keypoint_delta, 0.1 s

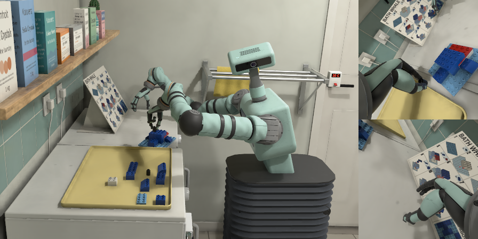R -183 601 2107, 1 100 0, -85 1 -53, 64, tips 13 1 104, 18 78 105, 3 78 105. L -89 569 1705, 0 100 -1, 89 -1 -46, 4, tips 12 -28 105, 13 -52 105, 6 -37 55. Base. Camera 1527, 1 30 95, 100 -4 0

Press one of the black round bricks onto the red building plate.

R500500500504500503496500498t499500500i500500500m500500500 L501503559496500505503499499t502493498i501507498m500500500 B500500500
